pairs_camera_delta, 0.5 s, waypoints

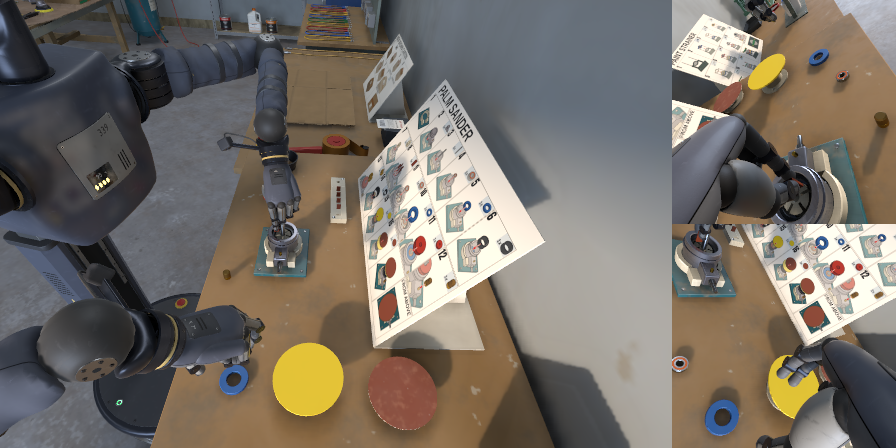R -169 194 506, -6 71 70, 78 -40 47, 60, tips 15 9 124, 24 84 126, 6 84 125, -10 40 66, -22 39 59. L -140 -1 785, -6 77 64, -29 -62 72, 0, tips 15 -40 124, 16 -53 126, 6 -45 63, -10 -42 56, -22 -42 51. Base. Camera 656, 6 -71 -70

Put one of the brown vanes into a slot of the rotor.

R: position x=+0 y=+0 z=+0 rotation rx=+0.0 ry=-0.1 rz=+0.0 thumb thumb_x=+0 thumb_y=+0 thumb_z=+0 index index_x=+0 index_y=+0 index_z=+0 middle middle_x=+0 middle_y=+0 middle_z=+0 ring ring_x=+0 ring_y=+0 ring_z=+0 little little_x=+0 little_y=+0 little_z=-1 | L: position x=-1 y=+15 z=+16 rotation rx=-0.5 ry=-0.1 rz=+0.0 thumb thumb_x=+2 thumb_y=-9 thumb_z=-3 index index_x=+1 index_y=+9 index_z=-3 middle middle_x=+0 middle_y=+0 middle_z=+0 ring ring_x=+0 ring_y=+0 ring_z=+1 little little_x=+0 little_y=+0 little_z=+0 | base forward=+0 left=+0 turn_left=+0.0
